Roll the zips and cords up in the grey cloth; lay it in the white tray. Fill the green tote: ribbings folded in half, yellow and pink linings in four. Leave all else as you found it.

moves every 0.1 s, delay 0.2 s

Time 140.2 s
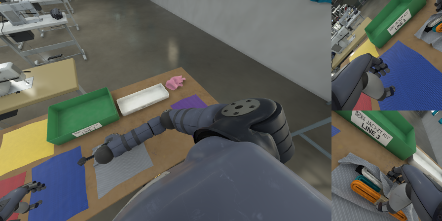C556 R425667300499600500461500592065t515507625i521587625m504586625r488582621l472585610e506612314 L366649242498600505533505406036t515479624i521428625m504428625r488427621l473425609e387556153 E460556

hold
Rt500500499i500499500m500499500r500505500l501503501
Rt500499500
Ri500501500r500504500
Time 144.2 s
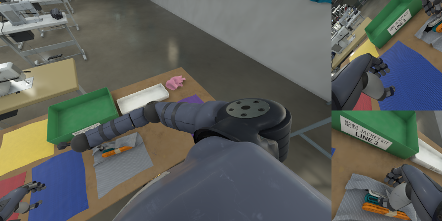C556 R412662300503598480484520597039t516522624i521575625m504576625r488574622l472576609e489598315 L366649242498600505533505406036t515479624i521428625m504428625r488427621l473425609e387557153 E460556

R501498493504500501500i500499500m500499500r500495500l500496500
R501498497504500501500t500507499i500496500m500498500r500495500l500496500
R500499499504500500500t499504500i500495500m500495500r500495500l500495500
R500500500505500500500r500496500l500496500
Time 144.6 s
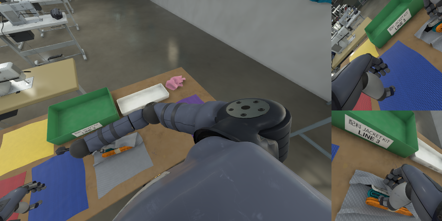C556 R413661297502599485484515597033t516524624i521571625m504572625r488569622l472571609e489598314 L366649242498600505533505406036t515479624i521428625m504428625r488427621l473425609e387556153 E460556

R500499500506500501500t500506501i500495500m500492500r500495500l500495500
R500499500505500501500t500503500i500495500r500495500l500496500
R500500500505500501500t500504500i500495500m500495500r500495500l500495500
R500500502504500501500t500505500i500495500m500495500r500495500l500496500
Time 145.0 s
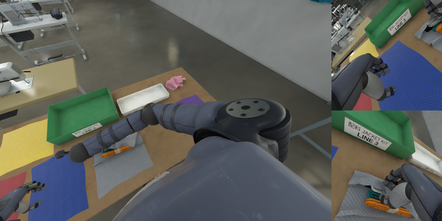C556 R413661297501600492484508598019t515530625i521564625m504564625r488563622l472565609e488598313 L366649242498600505533505406036t515479624i521428625m504428625r488427621l473425609e387556153 E460556

R500500503t500504500i500495500m500495500r500495500l500496500
R501500503501500500500t500504500i500495500m500495500r500495500l500496500
R501500501t500505500i500495500m500495500r500495500l500496500
Ri500495500m500495500r500495500l500496500
